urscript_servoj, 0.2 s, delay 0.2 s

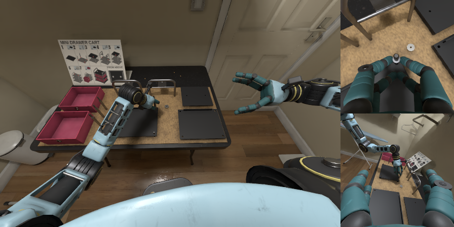R joints 42 115 -66 114 10 68 133, 365 -315 307, 33 93 -16, 90 -25 36, 112, tips 19 -66 131, 19 66 131, -19 66 131, -19 -66 131. L joints 33 8 -37 93 26 -81 92, 557 1 95, 42 -34 -84, -63 -78 0, 11, tips 18 12 131, 19 -15 132, -19 -7 130, -19 7 130. Torso joints 651. Base. Camera 124 -16 601, 57 -11 -82, -19 -98 0
servoj([0.7277, 2.0133, -1.1562, 1.9929, 0.1757, 1.1825, 2.3233]) # right
rq_move(0) # right
set_thumb([0.019, -0.066, 0.131]) # right
set_index([0.019, 0.066, 0.131]) # right
set_middle([-0.019, 0.066, 0.131]) # right
set_ring([-0.019, -0.066, 0.131]) # right
servoj([0.5702, 0.1322, -0.6392, 1.6201, 0.4488, -1.4199, 1.6001]) # left
rq_move(231) # left
set_thumb([0.018, 0.012, 0.131]) # left
set_index([0.019, -0.015, 0.132]) # left
set_middle([-0.019, -0.007, 0.130]) # left
set_ring([-0.019, 0.007, 0.130]) # left
set_torso([0.651])
set_base([0.000, 0.000, 0.0000])

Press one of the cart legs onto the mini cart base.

servoj([0.5671, 0.1339, -0.6385, 1.6181, 0.4494, -1.4148, 1.5975]) # left
rq_move(167) # left
set_thumb([0.018, 0.026, 0.131]) # left
set_index([0.019, -0.026, 0.131]) # left
set_middle([-0.019, -0.025, 0.131]) # left
set_ring([-0.019, 0.025, 0.131]) # left
